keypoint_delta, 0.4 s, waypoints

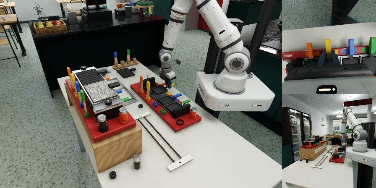R 182 639 1048, 18 98 10, 50 0 -87, 17. Base. Camera 719, 0 56 83, 100 0 0

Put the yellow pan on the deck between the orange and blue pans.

R499501500509500485492500514
